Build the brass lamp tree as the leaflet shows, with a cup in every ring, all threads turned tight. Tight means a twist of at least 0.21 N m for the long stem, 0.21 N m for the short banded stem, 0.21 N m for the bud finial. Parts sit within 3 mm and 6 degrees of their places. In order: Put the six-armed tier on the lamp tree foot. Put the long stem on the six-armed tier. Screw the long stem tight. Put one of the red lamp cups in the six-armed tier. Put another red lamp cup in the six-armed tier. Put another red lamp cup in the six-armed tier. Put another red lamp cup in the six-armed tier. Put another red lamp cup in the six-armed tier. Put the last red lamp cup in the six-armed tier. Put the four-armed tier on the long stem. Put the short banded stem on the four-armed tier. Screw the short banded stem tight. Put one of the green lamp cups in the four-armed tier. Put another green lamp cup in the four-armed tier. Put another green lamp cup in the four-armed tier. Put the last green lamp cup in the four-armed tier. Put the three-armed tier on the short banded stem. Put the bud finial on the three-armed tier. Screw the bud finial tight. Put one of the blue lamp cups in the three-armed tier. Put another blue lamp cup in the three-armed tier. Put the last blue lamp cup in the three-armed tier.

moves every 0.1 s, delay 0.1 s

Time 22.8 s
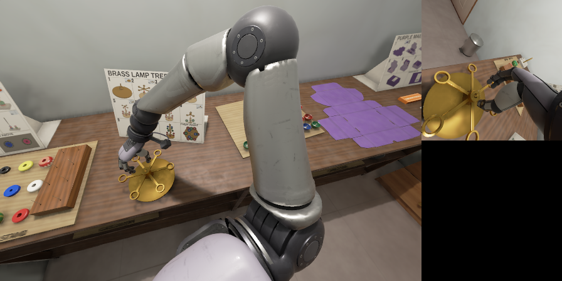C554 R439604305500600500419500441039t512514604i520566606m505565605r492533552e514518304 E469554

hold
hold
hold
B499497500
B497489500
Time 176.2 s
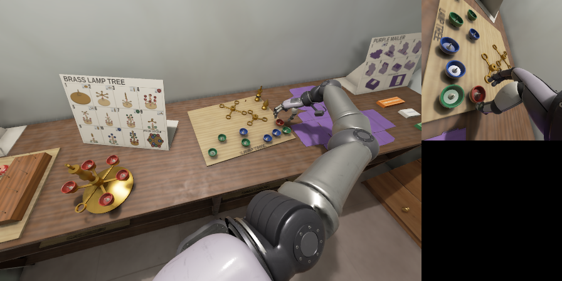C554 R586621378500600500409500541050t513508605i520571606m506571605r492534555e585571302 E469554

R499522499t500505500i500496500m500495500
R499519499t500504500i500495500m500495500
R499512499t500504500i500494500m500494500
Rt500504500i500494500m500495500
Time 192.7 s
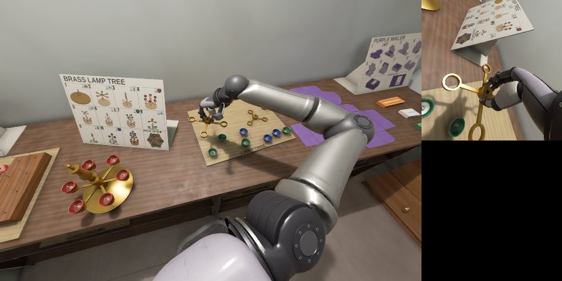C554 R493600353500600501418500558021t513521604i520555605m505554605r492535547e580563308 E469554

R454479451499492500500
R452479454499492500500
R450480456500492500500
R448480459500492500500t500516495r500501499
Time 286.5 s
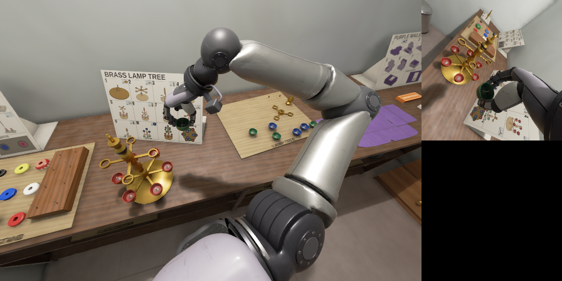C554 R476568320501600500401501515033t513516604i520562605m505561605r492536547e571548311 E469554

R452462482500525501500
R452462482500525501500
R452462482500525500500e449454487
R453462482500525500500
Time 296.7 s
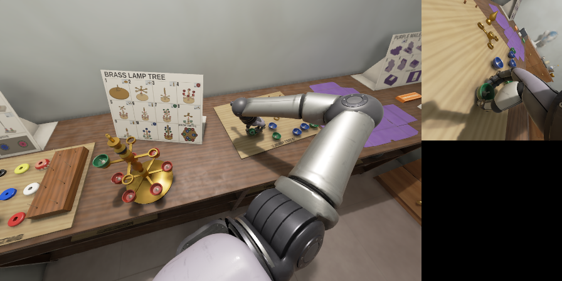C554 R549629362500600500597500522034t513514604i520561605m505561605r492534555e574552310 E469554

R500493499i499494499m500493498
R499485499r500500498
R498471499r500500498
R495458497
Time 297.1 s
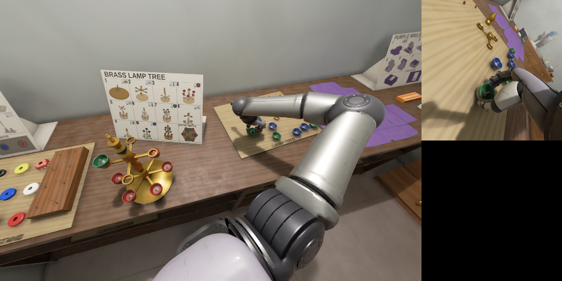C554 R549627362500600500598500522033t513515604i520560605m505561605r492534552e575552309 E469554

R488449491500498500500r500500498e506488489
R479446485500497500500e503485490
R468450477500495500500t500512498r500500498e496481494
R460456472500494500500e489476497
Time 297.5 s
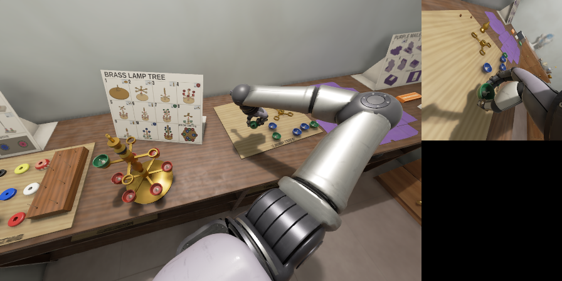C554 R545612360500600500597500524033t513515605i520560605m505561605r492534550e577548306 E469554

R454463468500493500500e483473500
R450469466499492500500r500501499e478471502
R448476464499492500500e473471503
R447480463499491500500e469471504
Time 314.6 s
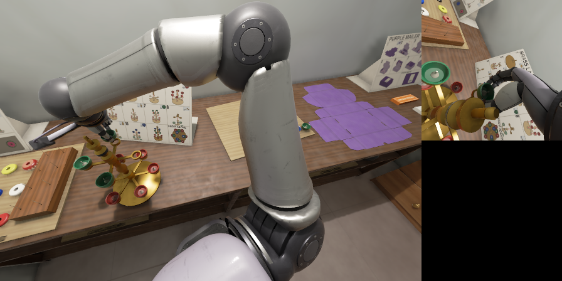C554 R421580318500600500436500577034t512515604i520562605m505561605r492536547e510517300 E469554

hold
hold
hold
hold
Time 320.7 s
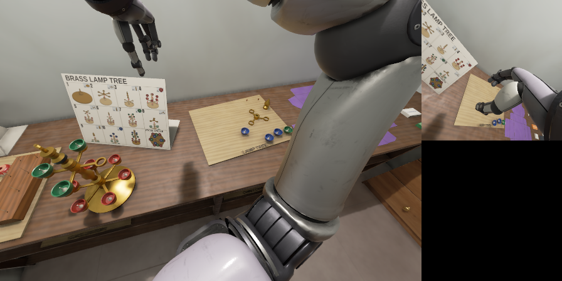C554 R463534330500600500507500600051t512507604i520571606m505571606r492534555e534508291 E469554

hold
hold
R500487499
R499473499
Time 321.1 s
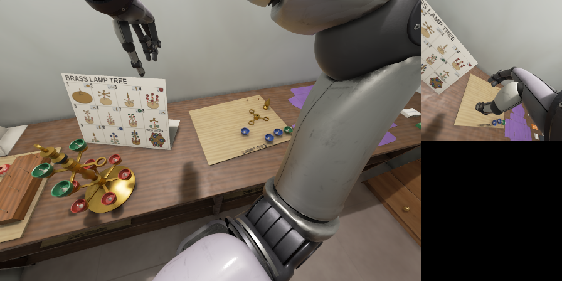C554 R463534330500600500507500600051t512507604i520571606m505571606r492534555e534508291 E469554

R499457499
R499449499
R499451498
R501461500500501500500
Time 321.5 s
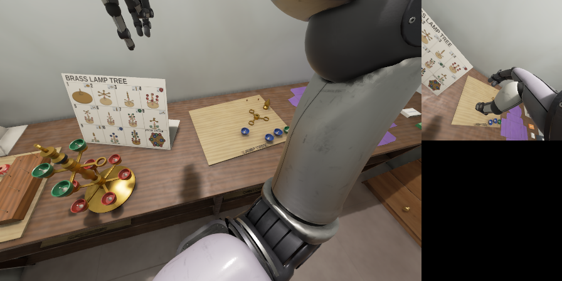C554 R463520331500600500507500600051t512507604i520571606m505571606r492534555e530506288 E469554

R509483506500505500500e493501501
R519505513500511499500e509502506
R530523521500517500500e522504510
R537532526500521500500e527504510
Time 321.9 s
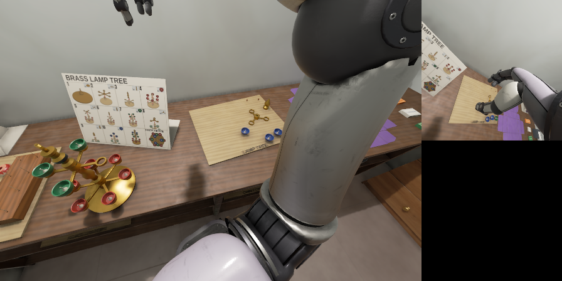C554 R467515333500600500515500599051t512507604i520571606m505571606r492534555e527506287 E469554

R541536529500523500500e528506511
R541537529500524499500e526507511
R541538529500524499500e524508511
R541538529501524500500e521510511
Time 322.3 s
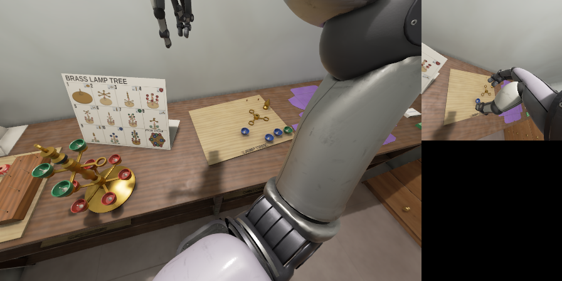C554 R481527343500600500540500591051t512507604i520571606m505571606r492534555e536508291 E469554

R542538529501524500500e519511511
R542537529500524500500e517511512
R542537528500524499500e515511513
R542537527500524499500e514512514
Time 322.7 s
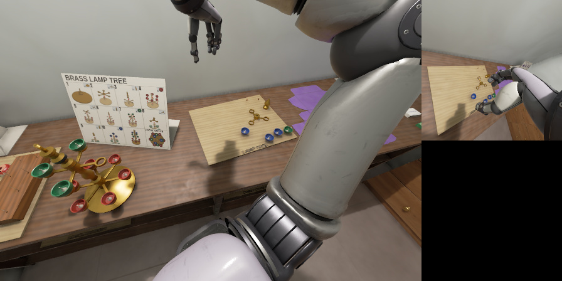C554 R495540354499600500565500576051t512507604i520571606m505571606r492534555e543511295 E469554

R542538525500524499500
R543537523500524500500
R544537521500524500500
R545537518500524500500
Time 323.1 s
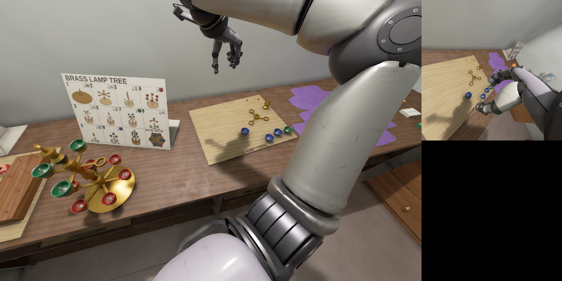C554 R510553362500600500583500555051t512507604i520571606m505571606r492534555e547516299 E469554

R545537515500524499500e516516512
R546537512500524499500
R547538509500523499500
R548537507501524500500
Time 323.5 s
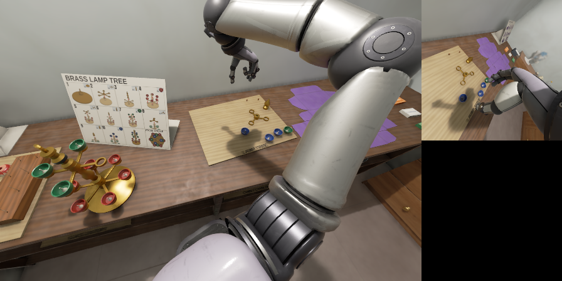C554 R526566368500600499596500529051t512507604i520571606m505571606r492534555e552521303 E469554

R548537504501524500500
R549537501500524500500e521520506
R549537498500523499500e522521505
R550537496500524499500e519517503
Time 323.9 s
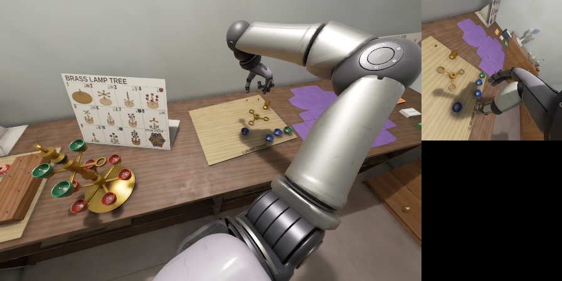C554 R543579370499600500600501501051t512507604i520571606m505571606r492534555e559526305 E469554

R551537495500524499500e510508500
R551537494500524500500e506505500
R551537494500524500500e503506502
R551537494500524500500e504510505
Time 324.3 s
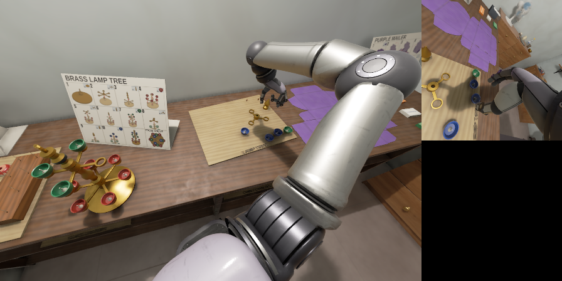C554 R560592368500600500596500473051t512507604i520571606m505571606r492534555e563531306 E469554

R551537494500524499500e507516507
R551538494500524499500e511523509
R551540494500523499500e513529510
R550542494500523499500
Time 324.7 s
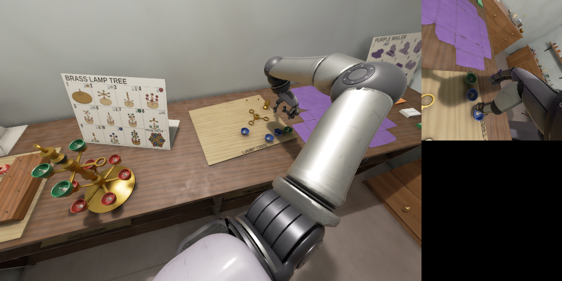C554 R578605367500600500585500447051t512507604i520571606m505571606r492534555e566535308 E469554

R541540495501519499500
R530535496501514499500
R516522497
R507511498500503500500
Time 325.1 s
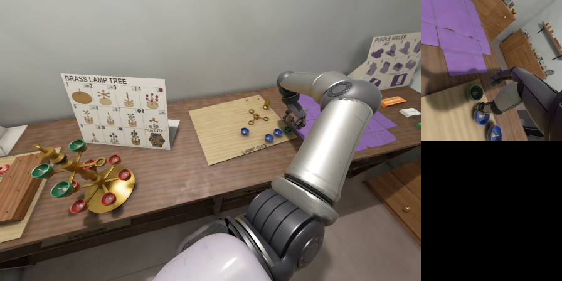C554 R591619365500600500572500430051t512507604i520571606m505571606r492534555e568546312 E469554

R501502499
hold
hold
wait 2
R499509499t500506500i500496499m500495499
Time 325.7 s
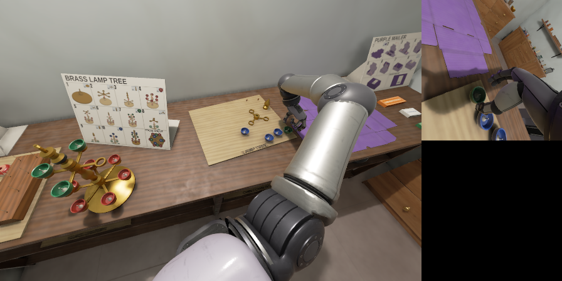C554 R592621365500600500571500429051t512507604i520571606m505571606r492534555e569548313 E469554

R499518499
R499523499i500495500m500495500
R499519499t500504500i500495500m500495500
R499512499t500504500i500495500m500495500e502508500
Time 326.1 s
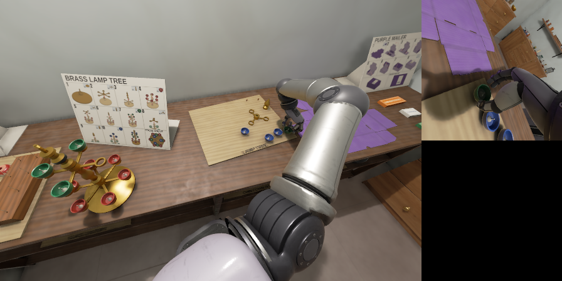C554 R592626365500600499571500429040t512513604i520566605m505566605r492534555e568550314 E469554

Rt500504500i500495500m500495500
Rt500499500i500495500m500501500
Rt500503500i500499500m500499500
Rt501508499i499498500m500497499r500500498
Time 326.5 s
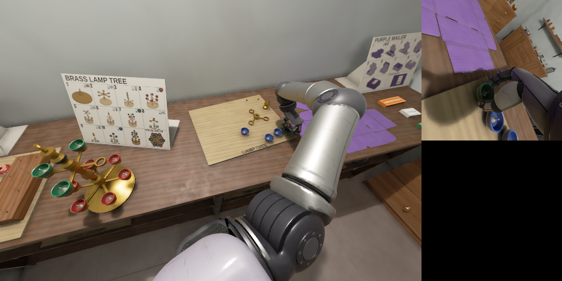C554 R592628365500600500571500429036t512513605i520561605m505563605r492534555e569552314 E469554

Rt501510499m500496499
Rt501507499m500497499r500500497
R500498499i500497499
R500493499t500507499r500500498
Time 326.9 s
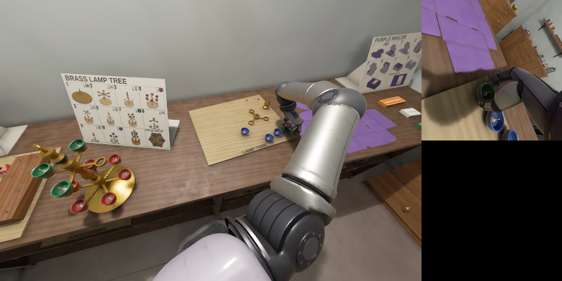C554 R592628365500600500571500429035t513515604i520562606m505563605r492534553e569552314 E469554

R499485499m500496499r500500498
R494471498501498500500t500509499i500495500m500495499r500500498
R487459497501496499500r500500498
R472455493500490499500i499495499r500500498
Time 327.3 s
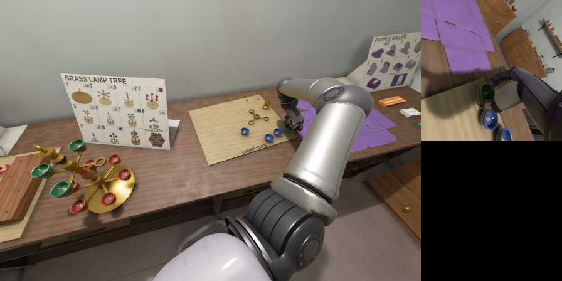C554 R591623365500600500572500430034t513516604i520562605m505562605r492534550e569549313 E469554

R457458490500485500500t501510498m500494499r500500498
R445465487499481500500t501511498r500501498
R440472485499479500500t501512498i499495499e489467484
R437477484499478500500e488472487
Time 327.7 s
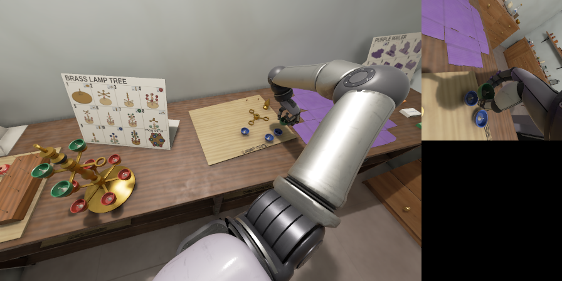C554 R577609362500600500583500444034t513516604i520562605m505562605r492535548e567536307 E469554

R435481485500477500500r499501499e487476489
R434483485500477500500e485479492
R433484485500476500500e482481495
R433484485500476500500e480483497
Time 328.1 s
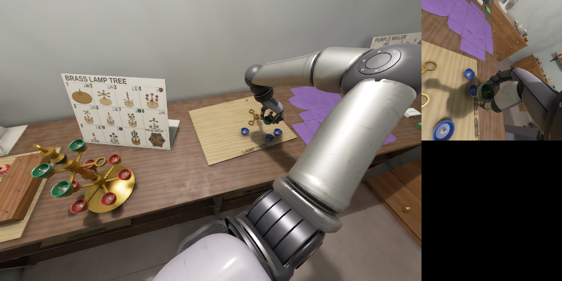C554 R555603357501600501595499468034t513516604i520562605m505562605r491536547e563527303 E469554

R434485485499476501500e478484498
R434485484499477501500e476486499
R434486483499477501500e473486499
R434485482500477500500e472487499
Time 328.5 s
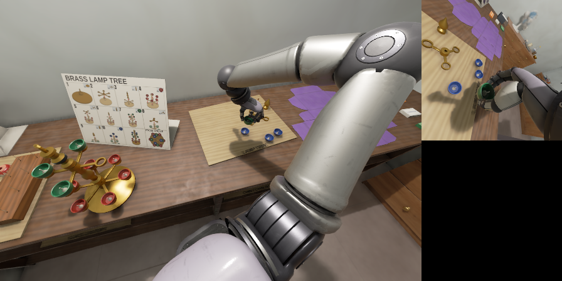C554 R533598352501600500600499496034t513516604i520562605m505562605r491536547e555522303 E469554

R435485482500476500500e471487498
R435485480500476500500e470488498
R436485479499476501500e469489496
R436485477499476501500e469490495
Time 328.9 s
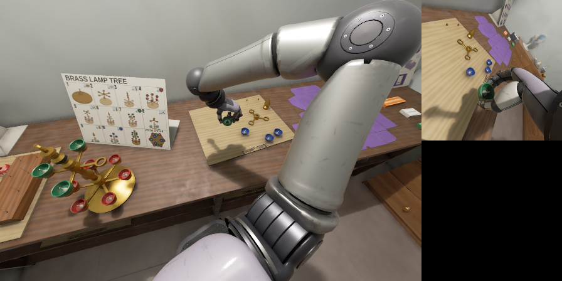C554 R511593346501600501597499524034t513516604i520562605m505562605r491536547e545517302 E469554

R436485476500476501500e468491494
R437485474500476500500e468492494
R438485473500477500500e468493493
R438485472500477500500e468494491
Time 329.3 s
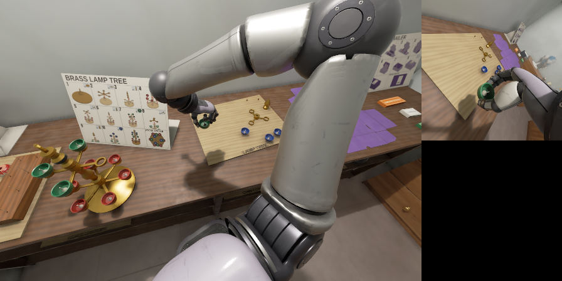C554 R490588338501600500586499550034t513516604i520562605m505562605r491536547e534514300 E469554

R439485471500477501500e468495490
R439485469499476501500e468496489
R440485468499476501500e468497489
R440486468500476500500e467499489
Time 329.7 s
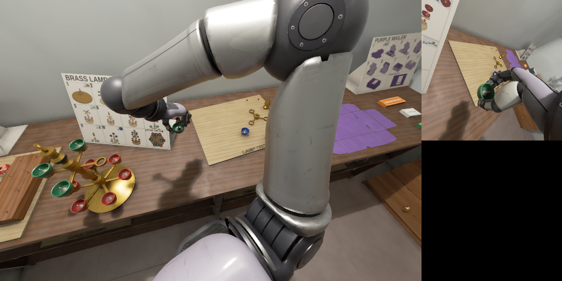C554 R469583328500600500569499572034t513516604i520562605m505562605r491536547e522512297 E469554

R440486468500476500500e467500488
R440486468500476500500e467502488
R440486467499476501500e467504487
R440487468500477501500t499512498i500495499m500494498r500501500e467506487
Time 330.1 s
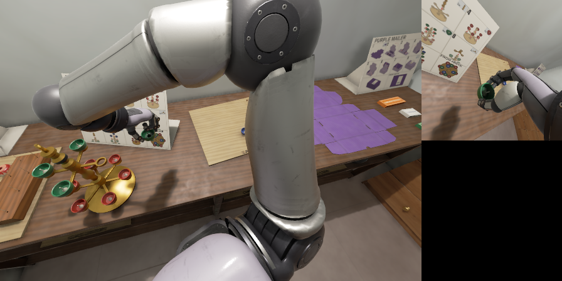C554 R449578317501600500547499589034t513516604i520562605m505562605r491536547e511512293 E469554

R440489468500477501500e466509487
R441494468500476500500e464511487
R443500469500477500500e465514487
R454511475500481500500
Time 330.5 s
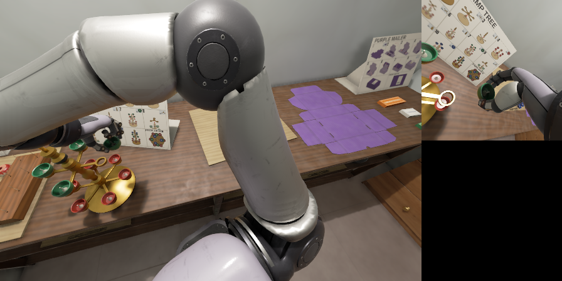C554 R428575306501600500520500598033t511516604i520561605m505562605r491537547e499514288 E469554

R468519483500487501500t502512498
R483517491
hold
hold
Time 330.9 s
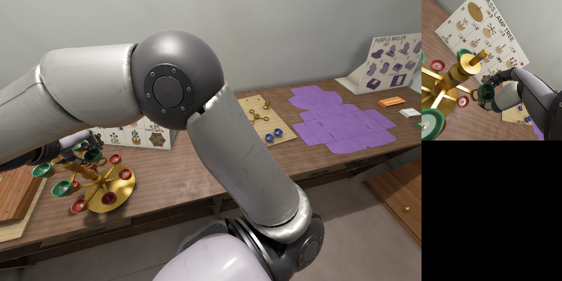C554 R418580301501600500506500600033t512516604i520561605m505562605r491537547e490519285 E469554

R500500499
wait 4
R502499500
hold
hold
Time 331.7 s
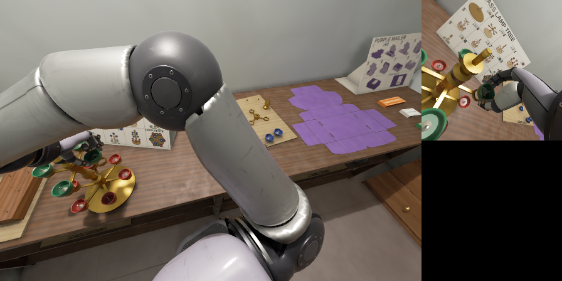C554 R418581301500600500506500600034t512516604i520561605m505562605r491537547e490519285 E469554

hold
hold
R500503499
R499507500
R499510500
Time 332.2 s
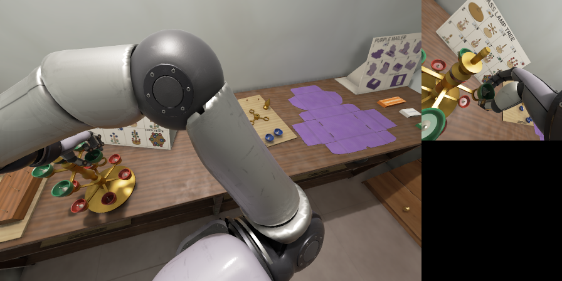C554 R418581301500600500506500600034t512516604i520561605m505562605r491537547e490519285 E469554

R500510500
R500508499
R500506499
hold
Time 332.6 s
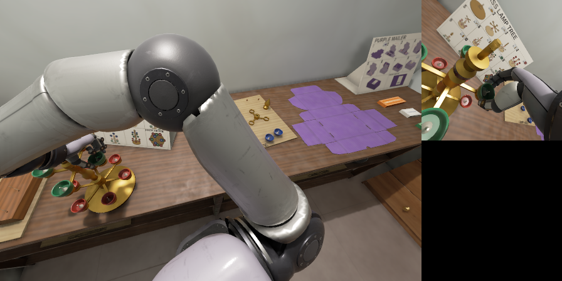C554 R418584301500600500506500600034t512516604i520561605m505562605r491537547e489519285 E469554

Rt502512498
hold
hold
R500499500t501506499i499497500m500497499
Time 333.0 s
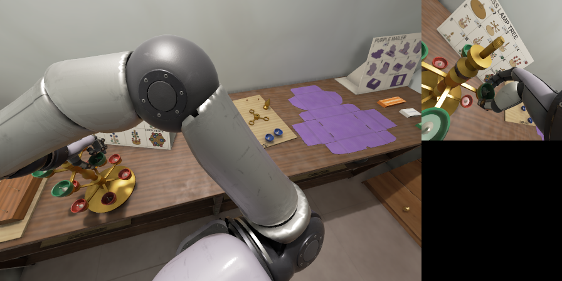C554 R418585301500600500506500600034t513516604i520561605m505562605r491537547e489520285 E469554

R500497500t499500500i500499500m500500501
R500492500t499499500i500501500m500502500
R501485500t499497500i500503500m500503500
R506473503500501500500t500497500i500504500m500504500e510493502
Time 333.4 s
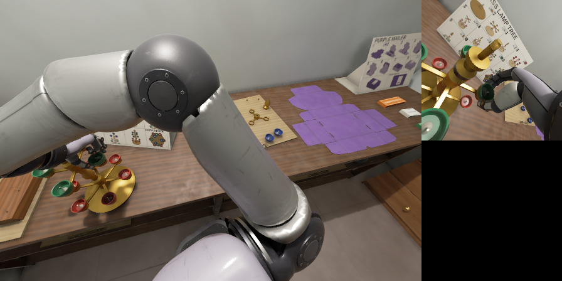C554 R418584301500600500506500600037t512514605i520563605m505564606r491537547e489520285 E469554

R514465507500503500500t500494500i500507500m500507500r500499502e517489504
R530470518500507500500r500499504e528486509
R544483527500511500500t500502500i500498500m500498500r500499504e536485514
R554497534500513500500r500499505e541487517
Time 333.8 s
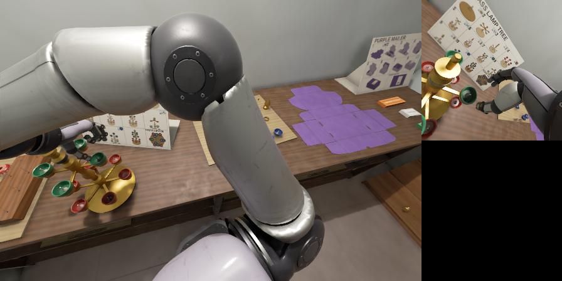C554 R424574305500600500511500599048t512509605i520569605m506570606r491536550e494516287 E469554

R558506535500514500500e542490518
R558513535500514499500r501499504e541494517
R557516535500514499500t500501500e539496517
R557518535500514499500e538499516
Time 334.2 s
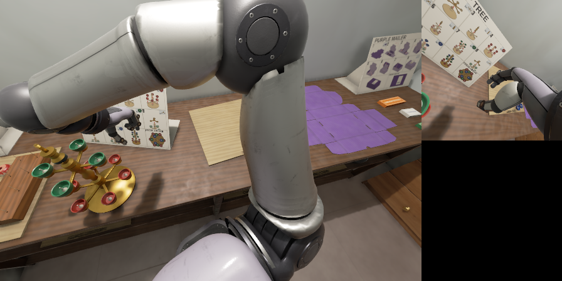C554 R443576317500600500526500596040t512513605i520565605m505565606r492534555e508512292 E469554

R557519535500514500500e538501515
R557520535500514500500e537503514
R556520534500514500500e536505513
R557520534500514499500e535506512
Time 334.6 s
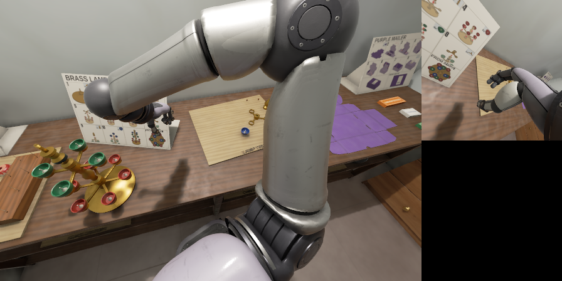C554 R462583329499600500542500591039t512513605i520565605m505565606r492534555e522512298 E469554

R556519534500513499500e535508511
R556519535500513499500e535510511
R556519534500514499500e534511510
R557519534500514499500e532512509
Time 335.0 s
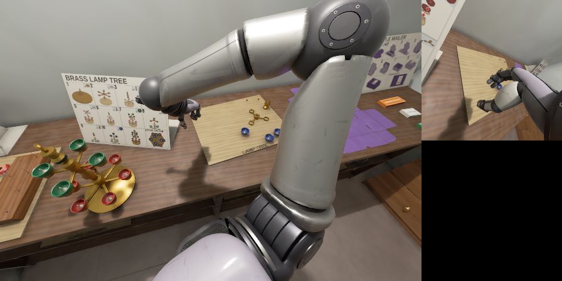C554 R481590341500600500556500583039t512513605i520565605m505565606r492534555e534515302 E469554

R556519534501514500500e531513508
R556519534501514500500e530515508
R556519535501514500500e528516507
R556519535500514499500e525517507
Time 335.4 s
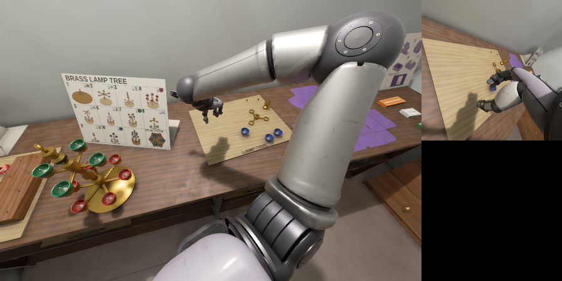C554 R501596353500600500569501573039t512513605i520565605m505565606r492534555e545520305 E469554

R556519534500514499500e523517507
R556519534500514499500e521518507
R556520535501513499500e519518507
R557520535501513499500e516519508
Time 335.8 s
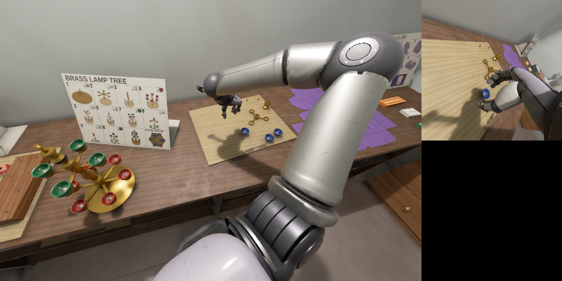C554 R520603366500600499580501560039t512513605i520565605m505565606r492534555e553526308 E469554

R557519535501514500500e513520509
R556519534501514500500e511521510
R556520534500514500500e508523512
R555522534500513499500e504524514
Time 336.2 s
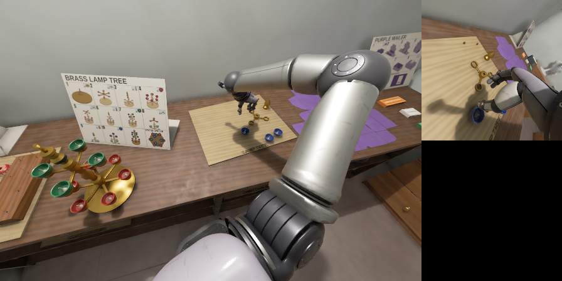C554 R539610378500600500588501547039t512513605i520565605m505565606r492534555e558532310 E469554

R553523533501513499500e500526516
R544525526501511499500
R532525519501508500500
R518517511
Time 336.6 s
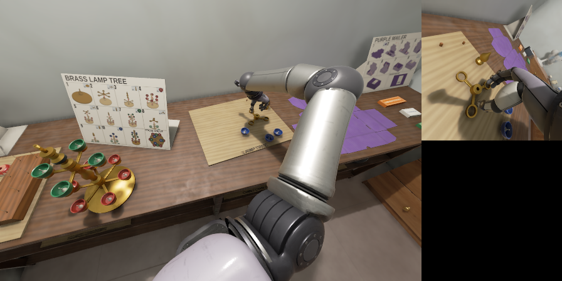C554 R556618389500600499594500533039t512513605i520565605m505565606r492534555e559541315 E469554

R507508505
hold
hold
hold
hold
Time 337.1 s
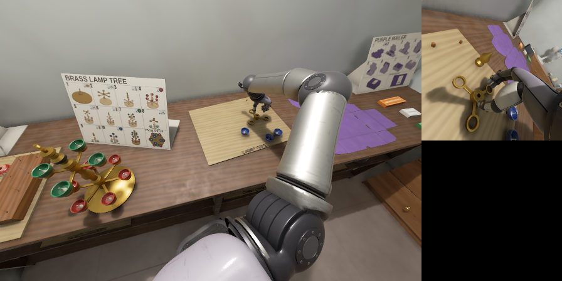C554 R560622391500600500595500531039t512513605i520565605m505565606r492534555e558545318 E469554

hold
R498499499
hold
hold
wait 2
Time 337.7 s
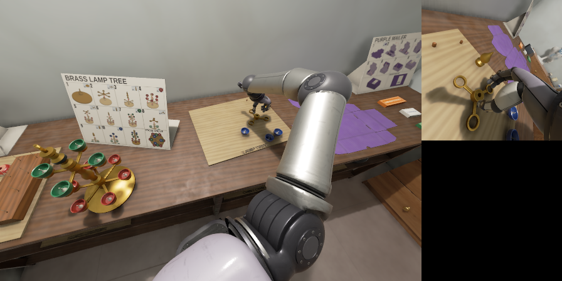C554 R559622391500600500595500531039t512513605i520565605m505565606r492534555e558544318 E469554

R499508498t500505500i500495500m500494500
R499517498
R499522498t500505500i500495500m500494500
R499519499t500505500i500495500m500494500
R499512499t500505500i500495500m500494500
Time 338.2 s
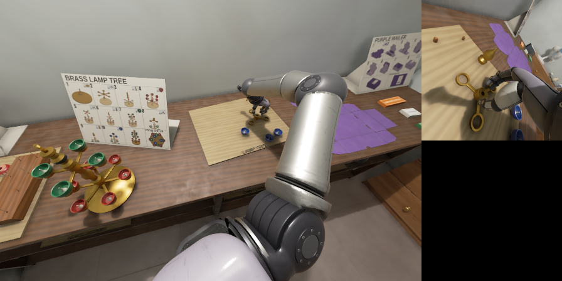C554 R559627391500600500595500531030t512517605i520560605m505560606r492534555e557546319 E469554

Rt500505500i500495500m500494500
Rt500501500i500495500m500499499
R500500499t500504499i499498500m500497499
Rt501511497i499496498m500494497r500500498
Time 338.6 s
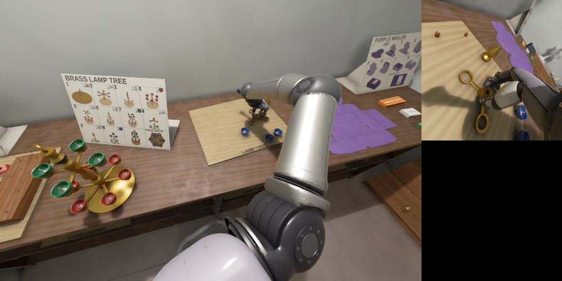C554 R559630391500600500595500531023t512520605i521555606m505556606r492534555e556547320 E469554

Rt501514496i499495498m500493497
Rr500500497
R500498499i499495499m499493498
R500493499r500500498
R498485498r500500498e505495496
R491472494500497499500e508487491
